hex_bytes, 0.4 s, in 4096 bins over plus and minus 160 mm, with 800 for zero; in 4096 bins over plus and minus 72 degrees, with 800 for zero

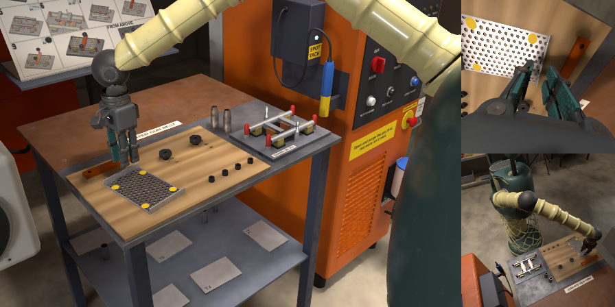R -274 576 953, 0 100 0, -71 1 70, 27. Camera 646, 0 52 86, 100 1 0

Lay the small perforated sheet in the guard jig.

88A8338958068017A8C30
